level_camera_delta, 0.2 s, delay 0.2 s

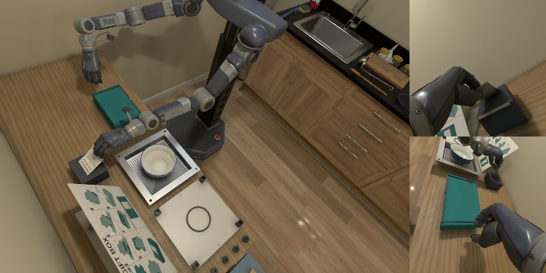R -339 901 875, 9 99 6, 18 4 -98, 20, tips 15 29 124, 21 64 125, 4 65 125, -12 65 122, -27 67 109. L -247 896 468, -53 71 -46, 54 70 47, 0, tips 15 -44 123, 20 -55 125, 4 -55 125, -12 -50 120, -27 -53 109. Base. Camera 1814, 17 82 55, 98 -21 0

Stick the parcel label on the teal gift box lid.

R500500500500500500499t500500500i500500500m500500500l500500500 L492463543t502491497i500506498m500503499r500500500l500499500 B500500500
